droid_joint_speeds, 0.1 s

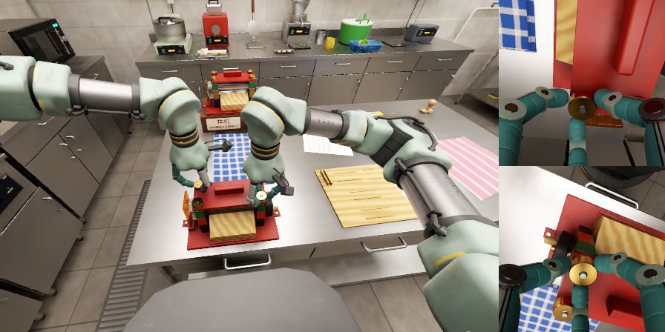R joints 82 26 -74 116 -139 131 140, 419 -80 154, 0 0 -100, 16 99 0, 27, tips 0 -21 146, 20 11 147, -18 8 145. L joints 111 23 -114 103 -98 84 -95, 478 87 154, 0 -1 -100, -81 -59 1, 28, tips 0 23 146, 20 -12 146, -14 -14 146. Torso joints 389. Base. Head -7 45. Camera 107 -9 576, 70 -9 -71, -12 -99 0

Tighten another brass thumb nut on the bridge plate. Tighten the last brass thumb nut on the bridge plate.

[0.34, -0.01, 0.12, -0.04, 0.26, 0.20, -0.14, 0.75, 0.000, -0.022, 0.000, 0.020, 0.012, 0.000, -0.023, 0.019, 0.005, 0.29, 0.04, 0.10, -0.02, 0.20, 0.26, -0.15, 0.76, 0.000, 0.016, 0.002, 0.011, -0.003, 0.000, -0.052, -0.013, 0.008, 0.000, 0.000, 0.000, 0.00, 0.00, 0.00]
